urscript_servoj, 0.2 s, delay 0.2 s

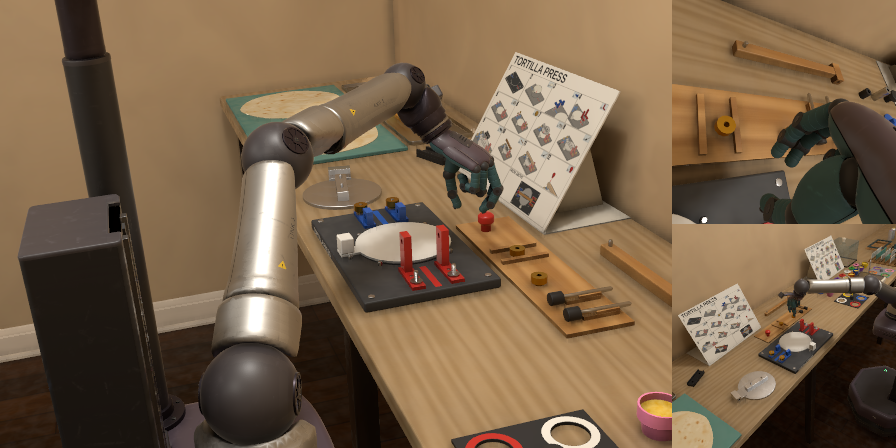R joints -70 58 -49 39 4 85 77, 524 461 130, -1 0 -100, 82 -58 -1, 32, tips 15 23 124, 24 70 125, 6 71 125, -10 40 66, -22 39 59. Torso joints 582. Base. Camera -12 -822 682, 20 90 -39, 97 -25 -7
servoj([-1.2198, 1.0164, -0.8499, 0.6830, 0.0740, 1.4853, 1.3507])
rq_move(169)
set_thumb([0.015, 0.023, 0.124])
set_index([0.024, 0.070, 0.125])
set_middle([0.006, 0.071, 0.125])
set_ring([-0.010, 0.040, 0.066])
set_little([-0.022, 0.039, 0.059])
set_torso([0.582])
set_base([0.000, 0.000, 0.0000])

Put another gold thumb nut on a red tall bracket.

servoj([-1.1759, 0.8972, -0.7300, 0.9530, 0.0580, 1.0035, 0.8972])
rq_move(153)
set_thumb([0.015, 0.020, 0.124])
set_index([0.024, 0.073, 0.125])
set_middle([0.006, 0.074, 0.125])
set_little([-0.021, 0.039, 0.059])
